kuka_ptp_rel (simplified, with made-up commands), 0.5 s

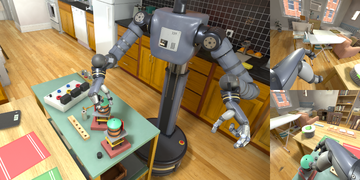R joints 39 18 -31 95 43 -68 46, 611 -25 1007, -5 60 -80, 100 7 -1, 27, tips 15 18 124, 15 75 126, 6 44 74, -10 40 66, -22 39 59. L joints -7 48 16 128 14 -81 107, 499 461 1056, 71 -15 -68, -21 -98 0, 69, tips 15 -5 125, 23 -89 125, 6 -89 126, -10 -40 66, -21 -39 60. Torso joints 753. Base. Camera 1061 444 1547, -67 -47 -57, -60 80 6

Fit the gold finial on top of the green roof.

R: PTP_REL {A1 -5.05, A2 9.96, A3 5.61, A4 -2.67, A5 8.42, A6 4.22, A7 -10.66}
R: GRIP(11.7)
R: SET_thumb({thumb_x -0.5, thumb_y 4.9, thumb_z 0.1})
R: SET_index({index_x 0.1, index_y -3.5, index_z 0.2})
R: SET_middle({middle_x 0.0, middle_y -0.2, middle_z 1.1})
R: SET_ring({ring_x 0.0, ring_y 0.0, ring_z 0.9})
R: SET_little({little_x 0.8, little_y 0.0, little_z -0.1})
L: PTP_REL {A1 -0.09, A2 -0.01, A3 0.10, A4 -0.08, A5 0.06, A6 0.12, A7 -0.04}
L: GRIP(69.5)
